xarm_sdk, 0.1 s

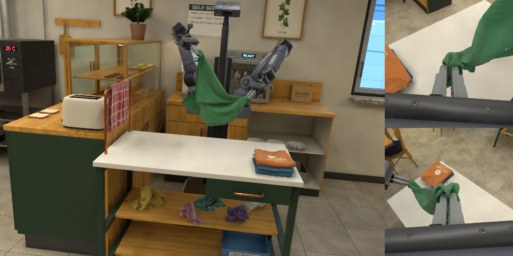R 488 -134 1348, 54 62 -57, 75 -66 0, 3. L 483 184 1105, 59 -53 -61, -67 -75 1, 6. Base. Camera 2510 82 1452, -96 -10 -27, -12 99 6
right.set_servo_cartesian([487.8, -134.3, 1348.2, 180.0, -54.9, 49.0])
right.set_gripper_position(22)
left.set_servo_cartesian([482.7, 184.2, 1104.9, 179.4, -52.3, -41.2])
left.set_gripper_position(49)
base.move(0.0, 0.0, 0.0)

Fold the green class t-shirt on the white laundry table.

right.set_servo_cartesian([491.4, -116.2, 1365.4, 180.1, -56.0, 49.8])
right.set_gripper_position(40)
left.set_servo_cartesian([484.4, 171.6, 1088.3, 179.6, -52.6, -44.2])
left.set_gripper_position(57)
